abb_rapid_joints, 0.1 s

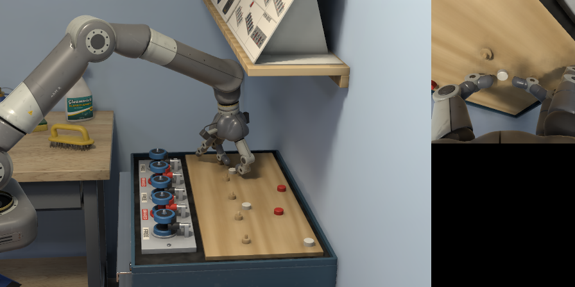R joints -5 40 -5 75 -11 67 -119, 750 35 30, 14 5 -99, -16 99 3, 35, tips 0 -31 158, 30 124 158, 0 27 160, -30 125 157. Torso joints 743. Base. Camera -168 -1582 799, 44 83 -35, 89 -46 2
MoveAbsJ [-4.8,40.5,-4.7,75.2,-11.3,66.6,-119.3], vmax, fine, tool0;
g_MoveTo 35.3;
Set_thumb [0.0,-31.2,157.9];
Set_index [30.3,123.6,158.1];
Set_middle [0.0,27.5,159.8];
Set_ring [-30.3,125.1,156.6];
Set_torso [743.0];
Set_base [0.0,0.0,0.0];

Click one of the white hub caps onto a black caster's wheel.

MoveAbsJ [-4.7,40.9,-4.5,76.0,-10.9,65.1,-118.9], vmax, fine, tool0;
g_MoveTo 35.1;
Set_thumb [0.0,-30.7,157.7];
Set_index [30.3,125.3,157.1];
Set_middle [0.0,27.7,159.8];
Set_ring [-30.3,124.8,156.0];
Set_base [0.2,0.0,0.0];
